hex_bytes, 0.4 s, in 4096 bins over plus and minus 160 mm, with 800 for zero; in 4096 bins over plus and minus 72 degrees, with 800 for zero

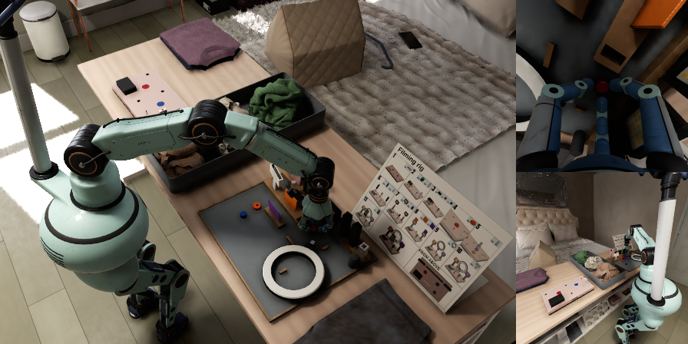R 173 1261 915, 0 100 0, 85 0 53, 27, tips 0 -23 146, 19 11 145, -18 11 145. Base. Camera 2098, 0 74 67, 100 1 0

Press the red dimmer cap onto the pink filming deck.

7FD801862800800800C72800800800800800800800800800800800800
